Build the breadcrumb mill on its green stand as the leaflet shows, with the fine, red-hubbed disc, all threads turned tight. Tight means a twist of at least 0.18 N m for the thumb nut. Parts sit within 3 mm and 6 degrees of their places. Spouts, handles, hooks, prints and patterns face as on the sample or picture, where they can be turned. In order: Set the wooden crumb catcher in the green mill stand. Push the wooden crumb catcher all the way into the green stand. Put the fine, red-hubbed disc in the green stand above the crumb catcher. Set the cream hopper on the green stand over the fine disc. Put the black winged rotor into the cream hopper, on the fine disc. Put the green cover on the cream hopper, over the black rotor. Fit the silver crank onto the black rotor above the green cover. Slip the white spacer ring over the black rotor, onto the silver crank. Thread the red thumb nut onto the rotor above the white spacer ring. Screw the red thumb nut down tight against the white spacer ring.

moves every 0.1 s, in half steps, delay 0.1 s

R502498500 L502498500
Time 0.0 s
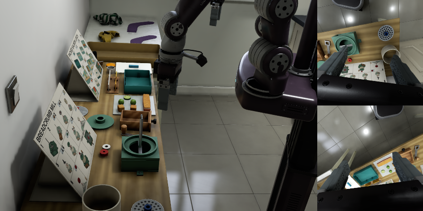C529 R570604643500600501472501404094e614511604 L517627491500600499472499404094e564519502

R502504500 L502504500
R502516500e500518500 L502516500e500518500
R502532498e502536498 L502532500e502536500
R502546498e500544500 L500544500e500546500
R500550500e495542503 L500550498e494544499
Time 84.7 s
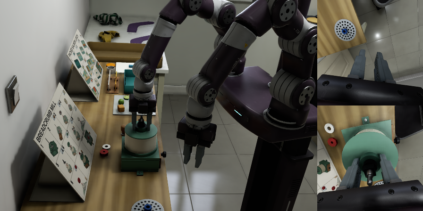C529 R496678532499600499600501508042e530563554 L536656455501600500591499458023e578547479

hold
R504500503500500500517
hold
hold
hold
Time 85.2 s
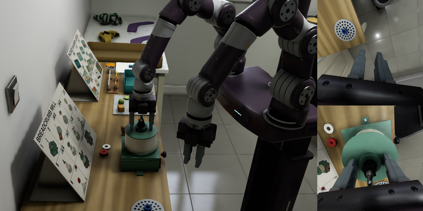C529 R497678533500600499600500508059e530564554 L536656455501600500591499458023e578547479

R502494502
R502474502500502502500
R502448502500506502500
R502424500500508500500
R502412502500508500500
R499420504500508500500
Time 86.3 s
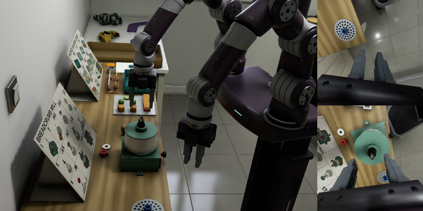C529 R495655536499600500600501496058e539550562 L536656455501600500591499458023e578547479

R475550560500508500500
R471564570500510500497
R469570573500510500500
R468570575502510502500
R468570575502512502500
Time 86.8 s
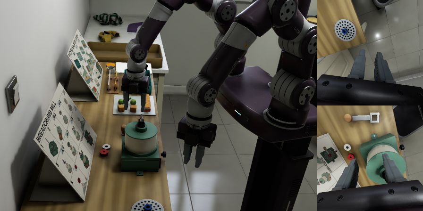C529 R488669552500600499599500488053e529558567 L536656455501600500591499458023e578547479

R470570574502512502497
R471568570502510502500
R472564566502510502500
R477554552500508502500
R484544536500506502500
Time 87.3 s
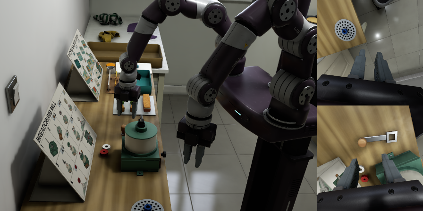C529 R480688571499600500598501478050e516571576 L536656455501600500591499458023e578547479

R494538519502504500500
R498534508502504500500
R500518502
R502504500
hold
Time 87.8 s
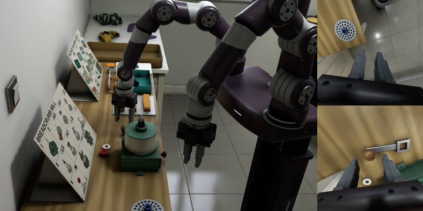C529 R477698576500600500597500474050e511580579 L536656455501600499591499458023e578547479

hold
hold
hold
R500514500500500500493
R500532500
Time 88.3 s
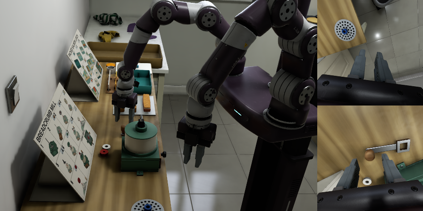C529 R477698576499600500597501474049e511580579 L536656455501600499591499458023e578547479

R500540500
R502540500
R502534500
R502528500
R502514500
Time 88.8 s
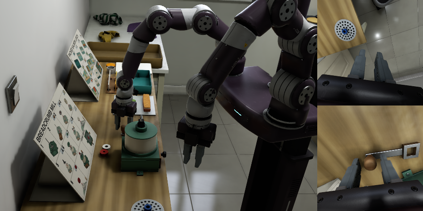C529 R477708576500600500597501474043e508588579 L536656455501600499591499458023e578547479

hold
R502498500
R502498500500498502460
R502498500500498500460
R502498500500500500460
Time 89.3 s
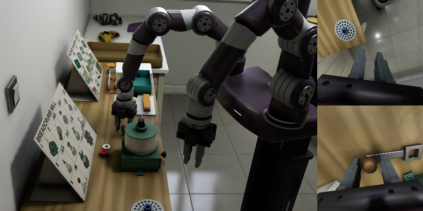C529 R477710576499600500597501475029e508590579 L536656455501600499591499458023e578547479

R502498500500500500490
R502498500500500500490
R502498500500500500490
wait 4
R502478500500508500500
R502454500500518500500
